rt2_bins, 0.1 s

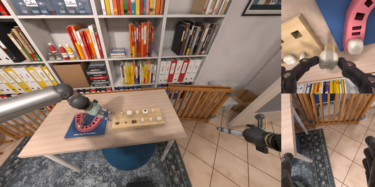R 356 -529 962, 67 -14 -73, -15 -99 5, 126, tips 0 -75 145, 23 74 147, 0 74 147, -23 74 147. L 580 246 882, 35 -18 -92, 44 90 -1, 30, tips 0 25 145, 23 -86 140, 0 -23 147, -23 -86 140. Base. Camera 137 -6 1443, 75 -5 -66, -7 -100 0

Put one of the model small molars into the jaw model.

0 128 128 128 128 128 128 0 128 128 128 128 128 128 128 128 128 128 128 128 130 135 128 127 128 142 224 128 128 128 128 128 128 128 128 128 128 128 128 128 128 128
